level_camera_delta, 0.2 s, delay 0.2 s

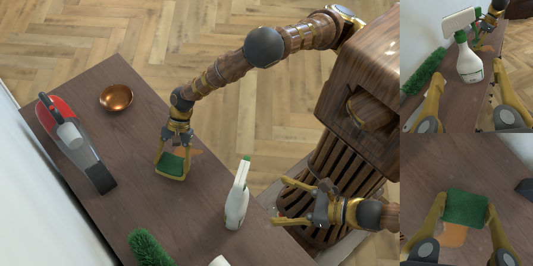R -113 1059 524, -19 79 -59, -95 -1 31, 78. L 176 925 352, -89 34 31, 33 -1 95, 100. Camera 1919, -2 86 51, 100 3 0

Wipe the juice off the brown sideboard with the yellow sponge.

R521502489500501500499 L500500500
